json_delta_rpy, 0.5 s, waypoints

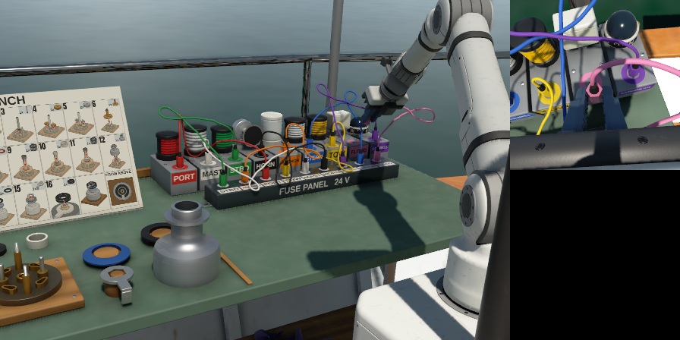R 784 -319 1002, 67 -6 -74, -14 -99 -5, 16. Camera -517 771 1429, 82 -46 -34, -48 -88 3

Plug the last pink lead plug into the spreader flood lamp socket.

{"arm": {"position": {"x": 41.1, "y": 7.0, "z": -11.4}, "rotation": {"roll": -3.0, "pitch": -2.1, "yaw": 3.0}, "grip": 0.00}}
